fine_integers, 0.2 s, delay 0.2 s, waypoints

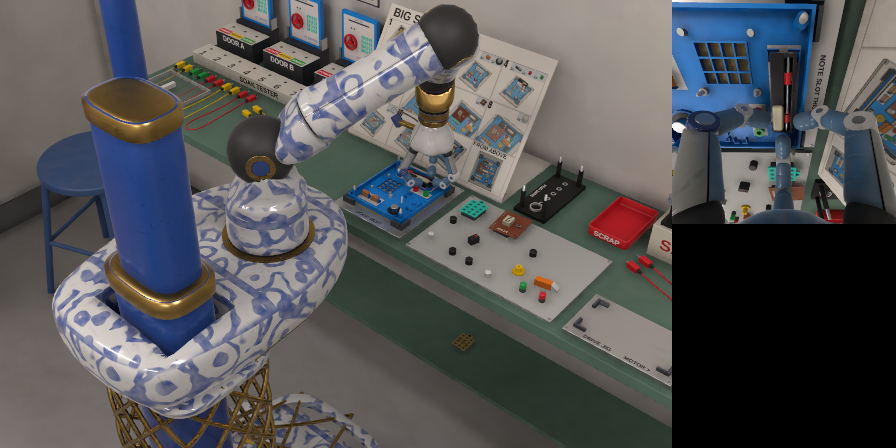R 486 -24 21, 0 0 -100, 87 -49 0, 25, tips 0 -24 132, 18 10 132, -15 8 130. Base. Camera -719 -900 1061, 57 54 -61, 68 -73 -2
48562,-2428,2098,27083,15854,6,2480,0,-2406,13228,1751,1022,13193,-1507,756,13046,0,0,0

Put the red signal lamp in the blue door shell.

47645,-4894,4713,27116,15791,-110,3198,0,-2576,13226,2059,1170,13185,-2014,1128,13151,38,39,-2
